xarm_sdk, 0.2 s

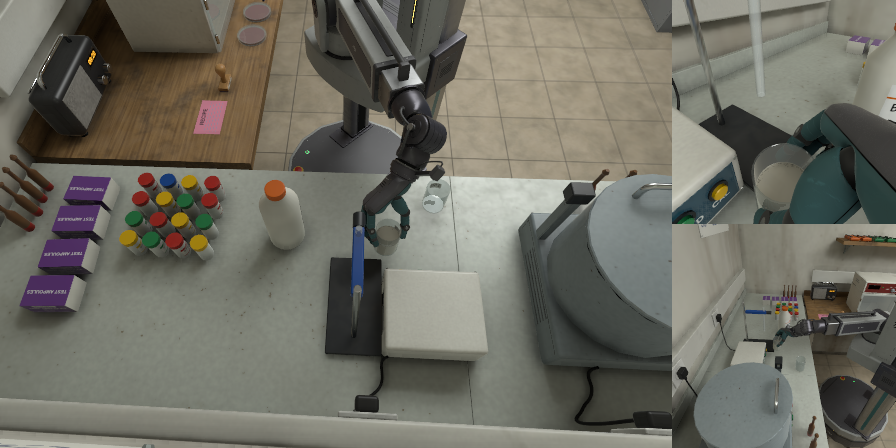R 434 547 95, 26 53 -81, 89 -45 -1, 48, tips 15 14 122, 21 75 123, 4 78 123, -12 74 119, -27 71 107. Camera 763 770 887, -30 -36 -88, -74 67 -2
arm.set_servo_cartesian([433.8, 546.6, 94.5, -179.5, -36.2, 63.2])
arm.set_gripper_position(439)
arm.move_thumb(14.9, 13.5, 122.4)
arm.move_index(20.7, 75.4, 122.8)
arm.move_middle(3.7, 77.7, 122.8)
arm.move_ring(-12.4, 74.0, 119.3)
arm.move_little(-27.1, 71.5, 107.3)

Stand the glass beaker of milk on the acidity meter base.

arm.set_servo_cartesian([476.3, 521.3, 87.5, -179.9, -36.1, 56.4])
arm.set_gripper_position(304)
arm.move_thumb(14.9, 23.5, 120.4)
arm.move_index(20.7, 68.4, 122.8)
arm.move_middle(3.8, 73.7, 122.1)
arm.move_ring(-12.4, 73.2, 119.2)
arm.move_little(-27.1, 71.3, 107.3)
